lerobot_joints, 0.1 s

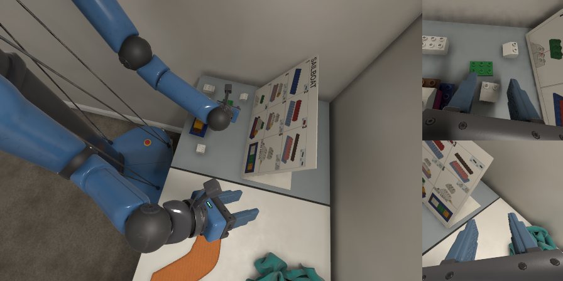R joints 40 -6 129 42 -78 106, 492 -373 1027, 86 13 -50, 39 -78 48, 50. L joints -39 27 53 -45 -91 -76, 549 35 810, 35 63 -69, 87 -49 0, 50. Torso joints 695. Base. Camera 387 -413 1512, 9 40 -91, 99 -11 5
{"right_j1.pos": 40.3, "right_j2.pos": -5.5, "right_j3.pos": 128.7, "right_j4.pos": 41.9, "right_j5.pos": -78.0, "right_j6.pos": 106.5, "right_grip.pos": 53, "left_j1.pos": -39.4, "left_j2.pos": 27.2, "left_j3.pos": 53.3, "left_j4.pos": -45.1, "left_j5.pos": -90.6, "left_j6.pos": -76.2, "left_grip.pos": 53, "t1.pos": 695.3, "forward.pos": 0.0, "left.pos": 0.0, "turn_left.pos": 0.0}

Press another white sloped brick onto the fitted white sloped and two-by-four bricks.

{"right_j1.pos": 40.3, "right_j2.pos": -5.5, "right_j3.pos": 128.6, "right_j4.pos": 41.9, "right_j5.pos": -78.0, "right_j6.pos": 106.5, "right_grip.pos": 53, "left_j1.pos": -39.4, "left_j2.pos": 28.2, "left_j3.pos": 48.5, "left_j4.pos": -45.1, "left_j5.pos": -88.0, "left_j6.pos": -73.5, "left_grip.pos": 53, "t1.pos": 695.3, "forward.pos": 0.0, "left.pos": 0.0, "turn_left.pos": 0.0}
